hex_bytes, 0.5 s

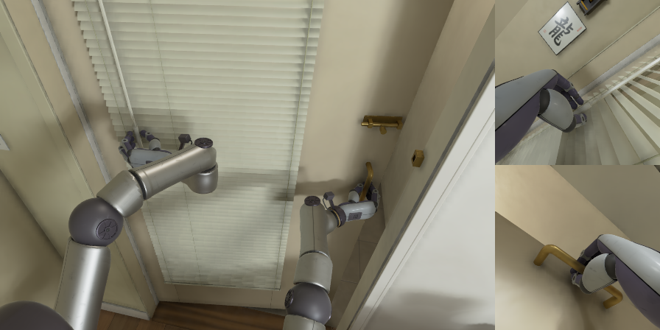R 390 774 733, 39 1 92, 92 -1 -39, 0, tips 16 46 134, 23 58 137, 6 54 138, -12 52 134. L -308 583 742, -42 1 91, 91 0 42, 19, tips 16 -34 136, 24 -69 138, 6 -69 138, -13 -70 134. Camera 1776, 1 68 73, 100 -1 0

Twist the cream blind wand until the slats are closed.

800801800800800800FFF8399767567F672279C8007977C08048368007FC80A807800800800E437FD7E18008018348008008427FF80984E801
